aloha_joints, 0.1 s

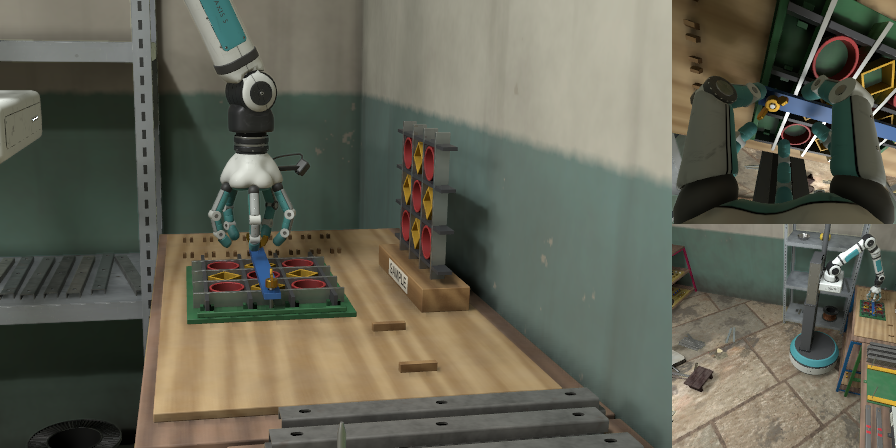R joints -22 42 111 0 27 148, 510 183 81, 0 0 -100, -59 -81 0, 76, tips 0 -46 147, 43 -14 146, 28 38 146, -27 37 147, -44 -14 146. Torso joints 791. Base. Camera 396 -1246 414, 18 96 -21, 98 -18 1
[-0.384, 0.732, 1.934, 0.004, 0.478, 2.581, 0.48, 0.000, -0.046, 0.147, 0.043, -0.014, 0.146, 0.028, 0.038, 0.146, -0.027, 0.037, 0.147, -0.044, -0.014, 0.146, 0.791, 0.000, 0.000, 0.000]

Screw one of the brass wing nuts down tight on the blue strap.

[-0.350, 0.734, 1.929, 0.001, 0.482, 2.436, 0.49, 0.000, -0.046, 0.146, 0.043, -0.014, 0.146, 0.028, 0.038, 0.146, -0.027, 0.038, 0.146, -0.044, -0.015, 0.146, 0.791, 0.000, 0.000, 0.000]
